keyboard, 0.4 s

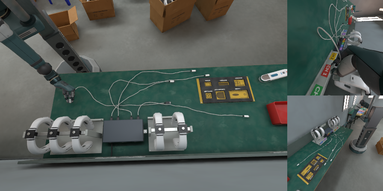R -500 892 284, -7 69 -72, 100 0 -9, 1, tips 8 34 124, 17 55 127, 7 45 62. Base. Camera 989, -3 94 33, 100 3 0

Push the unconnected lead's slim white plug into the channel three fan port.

> x1 B -118 11 -10.7
